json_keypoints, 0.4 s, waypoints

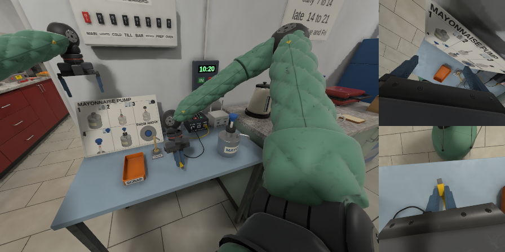R 484 -303 46, -35 7 -93, 19 98 1, 14. L 882 -73 335, 0 0 -100, 0 -100 0, 110. Camera 133 -61 494, 66 -56 -50, -64 -77 0
{"right": {"points": [525.3, -311.8, 157.7, 480.3, -319.6, 45.4, 486.8, -286.2, 45.7]}, "left": {"points": [881.9, -73.3, 455.4, 881.9, -138.1, 335.3, 881.8, -8.1, 335.5]}}

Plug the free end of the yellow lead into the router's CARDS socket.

{"right": {"points": [468.7, -359.8, 191.9, 429.2, -379.3, 79.9, 424.4, -359.9, 80.0]}, "left": {"points": [882.5, -72.9, 455.1, 882.6, -137.7, 335.0, 882.3, -7.7, 335.1]}}
